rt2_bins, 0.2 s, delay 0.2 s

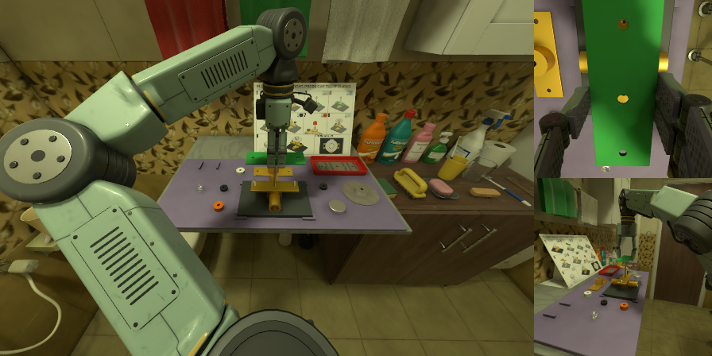R 639 12 183, 0 0 -100, -100 -6 0, 55. Base. Camera 241 6 439, 76 6 -65, 7 -100 0

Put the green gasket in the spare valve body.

0 128 128 124 128 128 128 172 128 128 128
